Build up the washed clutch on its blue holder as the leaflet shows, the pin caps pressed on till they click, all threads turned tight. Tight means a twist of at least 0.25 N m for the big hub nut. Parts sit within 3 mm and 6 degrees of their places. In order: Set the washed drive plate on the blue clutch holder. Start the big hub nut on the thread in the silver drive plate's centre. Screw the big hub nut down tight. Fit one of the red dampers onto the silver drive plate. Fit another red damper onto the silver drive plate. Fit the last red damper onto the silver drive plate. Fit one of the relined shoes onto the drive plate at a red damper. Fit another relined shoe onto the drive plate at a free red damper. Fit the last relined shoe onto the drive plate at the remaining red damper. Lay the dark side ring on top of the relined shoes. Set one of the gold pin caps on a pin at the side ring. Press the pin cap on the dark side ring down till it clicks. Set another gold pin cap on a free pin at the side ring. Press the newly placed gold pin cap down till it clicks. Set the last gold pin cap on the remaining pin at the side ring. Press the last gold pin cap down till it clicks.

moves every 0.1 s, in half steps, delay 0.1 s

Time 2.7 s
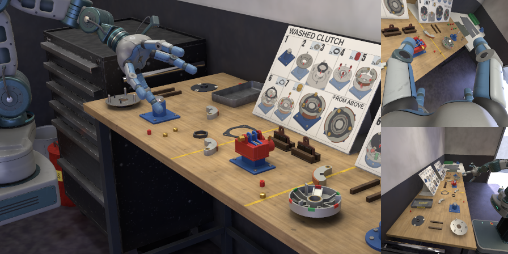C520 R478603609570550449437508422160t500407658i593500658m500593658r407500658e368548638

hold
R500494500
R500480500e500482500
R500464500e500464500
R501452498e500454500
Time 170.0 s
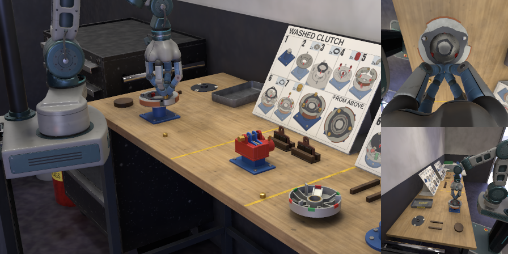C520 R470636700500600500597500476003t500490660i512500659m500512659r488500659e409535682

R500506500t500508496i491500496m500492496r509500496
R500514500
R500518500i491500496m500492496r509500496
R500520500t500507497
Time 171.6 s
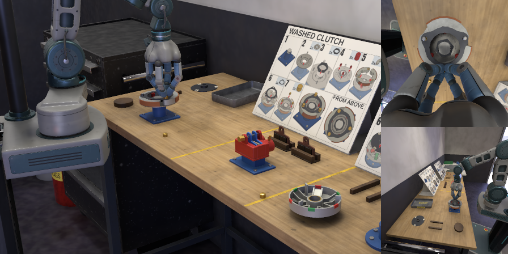C520 R470636700500600500597500476009t500486658i514500658m500514658r486500658e410535682

Ri505500499r495500499
hold
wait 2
R501508498
R501516498t500505500i495500500m500494500r505500500
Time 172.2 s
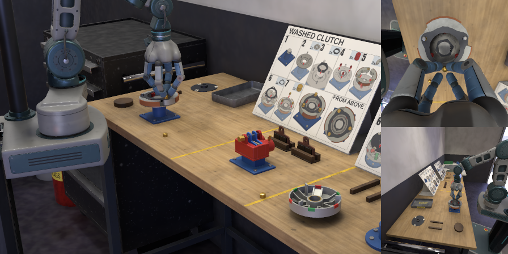C520 R470636700500600500597500476019t500480657i519500657m500519658r481500657e410535682

R500514500
Rt500505500i495500500m500494500r505500500
Rt500501500i499500500m500498499r501500500
Rt500502499i496500498m500494497r504500498
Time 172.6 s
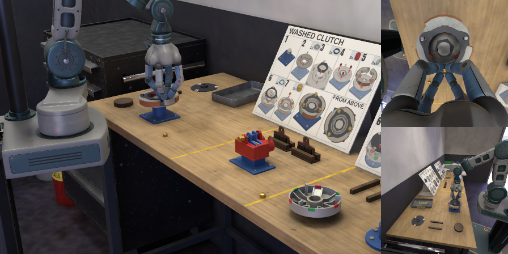C520 R470638700500600500597500476011t500485658i515500658m500515659r485500658e411535682

Ri496500497r504500497
hold
R500496500i497500498
R500492500t500501499
R500486500i498500499r503500499
R500484500t500501499i498500499r503500499
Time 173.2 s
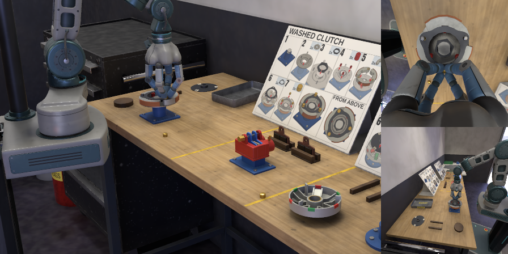C520 R470637700500600500597500476007t500487656i513500656m500513657r487500656e410535682

R500488500
hold
Rt500498501i502500501m500499500r498500501
Rt500501500i499500500m500497498r501500500
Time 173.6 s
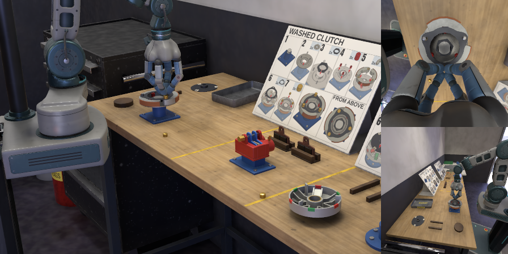C520 R470635700500600500597500476007t500486656i513500656m500512657r487500656e409535682

Rt500501500
Rm500496498
Rr502500499
hold
Rt500501501i499500501m500500501r501500501
Rt500501500i499500500m500499499r501500500
Ri498500499m500496498r503500499
Rt500499500i501500500m500500501r499500500
R501488491503500495500i502500501m500502501r498500501
R499470478509498489500t500496501i505500501m500505501r495500501
R498468448510494487500t500494501i507500501m500507500r493500501
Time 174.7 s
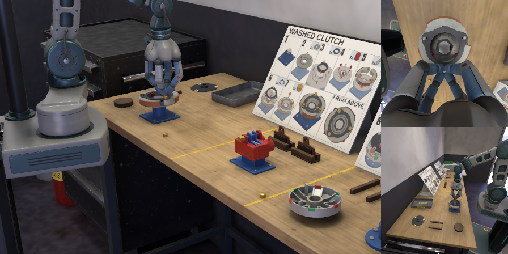C520 R470635700501600501597499476007t500486657i513500657m500513658r487500657e408535681

R500480414507488488500t500498500i502500500m500503500r497500500
R502500394501486494500t500493500i507500500m500508500r493500500
R500516389494486503500
R502542406489488510500r495500500
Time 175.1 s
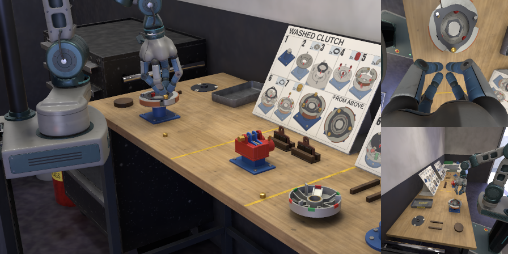C520 R470630684509599507598492483018t500482658i518500657m500518658r482500658e399534679

R502568429489492515500
R501572459491494511500
R501562482494496506500
R500538496
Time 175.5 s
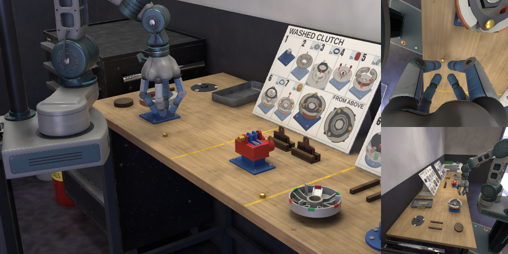C520 R470644668501600501600499490028t500476658i523500657m500524658r477500658e414535678

R500516500499500502500
hold
hold
R500518500
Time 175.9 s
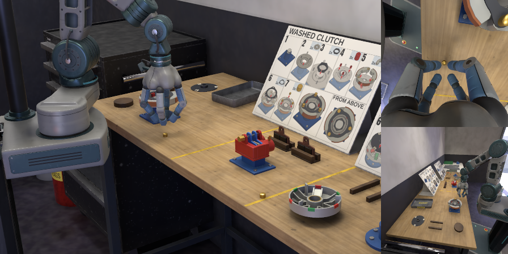C520 R470647668500600500600500491028t500476658i523500657m500524658r477500658e416535677

R497536501
R498542499e523510493
R498538499e521514492
R496532500e520512493
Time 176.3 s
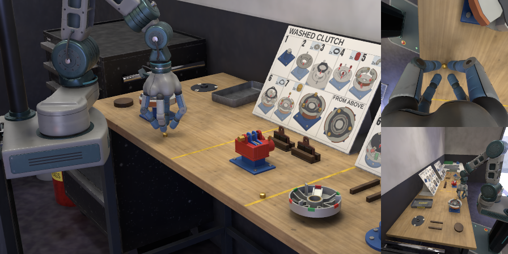C520 R470654668500600500600500491028t500476658i523500657m500524658r477500658e422537676

R500528500e516510496
R503516499
R500506500
Rt500512500i488500500m500488500r512500500
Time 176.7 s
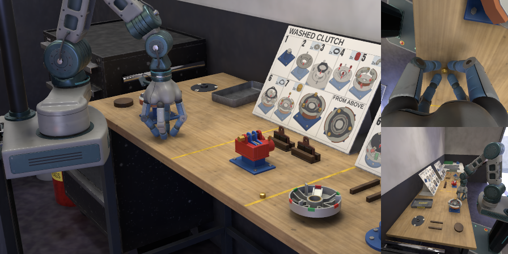C520 R470658668500600500600500491028t500476658i523500657m500523657r477500657e423538675

Rt500503499i496500499m500496499r504500499
R500506500t500506497i493500497m500492497r507500497
Rt500506498i493500497m500493497r507500497
Rt500506499
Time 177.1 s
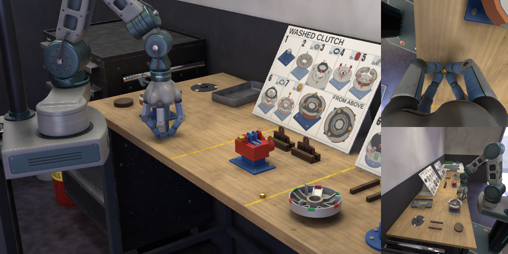C520 R469658668500600500600500491017t500481657i517500657m500517656r483500657e424538675

Rr505500499
hold
R503502499
R503500499
hold
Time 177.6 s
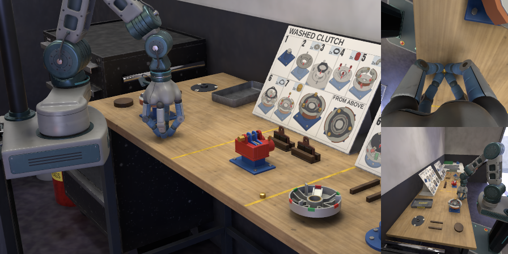C520 R469658668500600500600500491011t500484657i515500656m500514656r486500656e424538675

R500490500
R500478500
R500470500
R500468500
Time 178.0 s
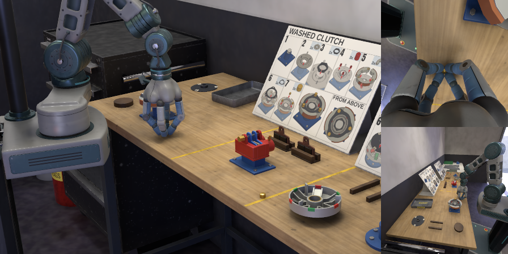C520 R470655668500600500600500491010t500485657i515500656m500514656r486500656e421537676

R500476500
R500488500
hold
hold
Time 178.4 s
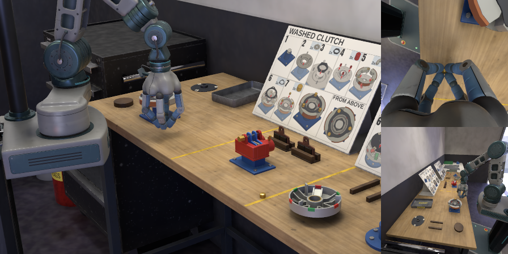C520 R470651668500600500600500491010t500485657i515500656m500514656r486500656e418536676

hold
R500470500
R500438504500494500500
R499410521500476500500
